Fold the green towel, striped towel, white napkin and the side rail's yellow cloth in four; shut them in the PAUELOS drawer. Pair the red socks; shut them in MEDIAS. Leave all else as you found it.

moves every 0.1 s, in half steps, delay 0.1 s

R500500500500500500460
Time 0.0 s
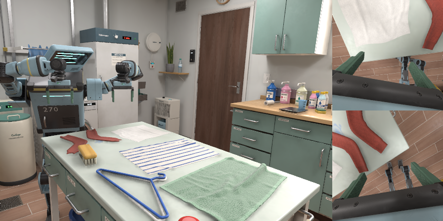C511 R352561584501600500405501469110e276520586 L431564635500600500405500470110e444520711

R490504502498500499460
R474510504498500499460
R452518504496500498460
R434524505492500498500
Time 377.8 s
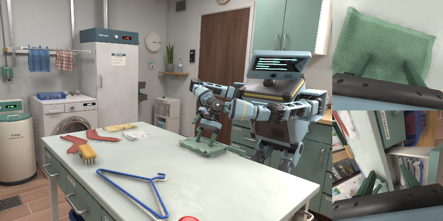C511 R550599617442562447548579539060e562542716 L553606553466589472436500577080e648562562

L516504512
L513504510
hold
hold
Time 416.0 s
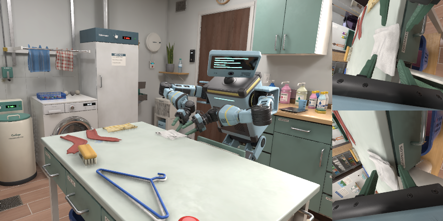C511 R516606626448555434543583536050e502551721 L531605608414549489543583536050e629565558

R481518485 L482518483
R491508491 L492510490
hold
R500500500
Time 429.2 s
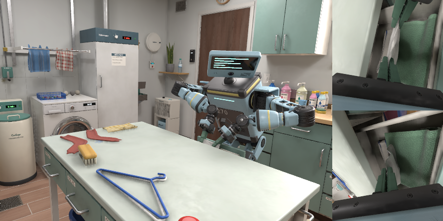C511 R558617593467580450563558552003e526545671 L572617575430572503562558552002e682562551

R511512509505500494500 L512514508505500494500
R511512509506500492500 L511512509505500494500
R511514509506500492500 L511512509505500494500
R511514509508500493500 L514512509506500492500
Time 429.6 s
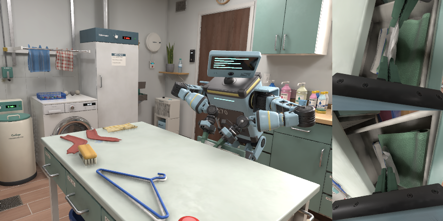C511 R560620595471584453565553554003e525546671 L575619577434575506565553554002e683562551

R511512509508500493500 L514514509507500490500
R513514510508500493500 L511514509507500490500
R510514511507500490500 L511514509507500490500
R511514509508500488500 L511514509509500491500
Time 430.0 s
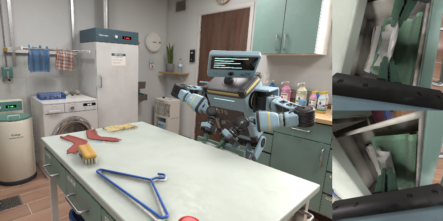C511 R563623597476587458568546557003e525548671 L577622579439578510568546557002e682563551

R511512509509500489500 L511514509509500489500
R511514509509500489500 L512514508509500489500
R509514509509500489500 L510512507509500489500
R506510505509502491500 L506510505507500490500
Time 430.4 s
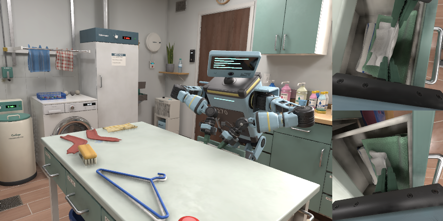C511 R565626599484592464572536560003e524551672 L580625581445582516571537560002e681563551

R503504503506500492500 L503506503504500491500
R501502503504500495500 L502502501
hold
hold
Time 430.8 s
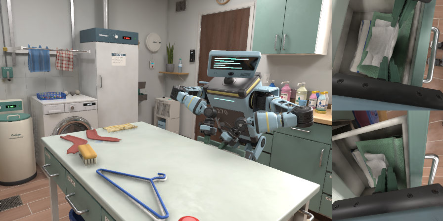C511 R566627600488594468573531561003e524552672 L580626582449584518573531561002e680563551

hold
R500500500
R503500503501500498510 L505500503503500497510
R507498508505500494500 L510498507508500493500
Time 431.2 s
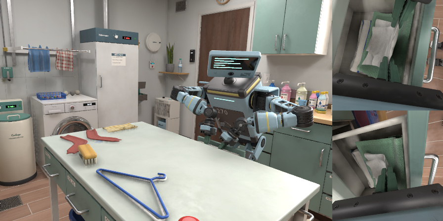C511 R566627600488594468574530561010e524552672 L581627582449584519573530561007e680563551

R509494509506498492512e499490502 L512494508508500493515
R508490506505500494500e499490502 L507492508505500494500
R508484506 L508484506
R508474506499500502500 L508474506500500500500
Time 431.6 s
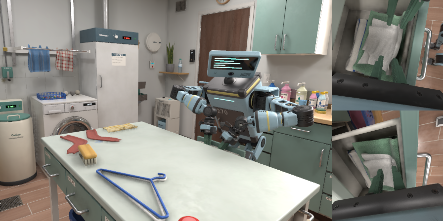C511 R568624602492595471575525562022e523550673 L583625584453586522575524562022e681562551

R509462509496500505504 L507462508496500505504
R511454509494500508500 L509454509494500508500
R506446505493500510504 L508446506493500510504
R502438501494500508500 L502436501493500510500e515476505
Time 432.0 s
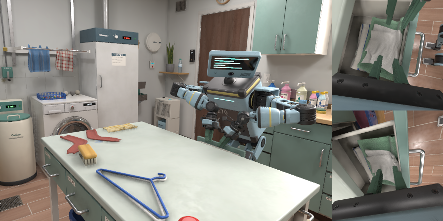C511 R569616603488594468573530561030e524546673 L585617585450584520573529561030e684560551

R491432491495500506505 L490432493494500508505e504470502
R478432481495500506500 L476430480495500506500e489476499
R474448479495500506500 L474448479496500505500
R485476489 L487476490
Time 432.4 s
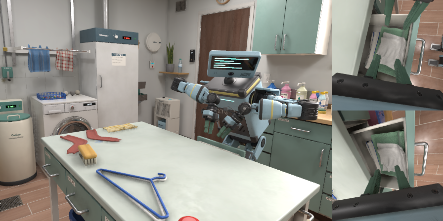C511 R567602601483592464572537559035e524537675 L581602582445582516571537560035e686555552

R497494497
hold
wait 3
R500502500
hold
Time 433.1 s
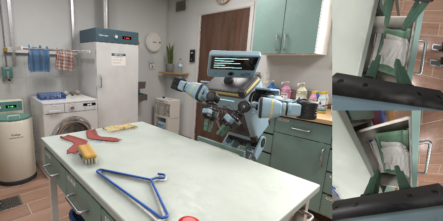C511 R566600600482591463571538559035e524536675 L581600582444582515571537560035e685554551

hold
hold
R497494501504494502500
R489486504507488503500
R470478508514484504500
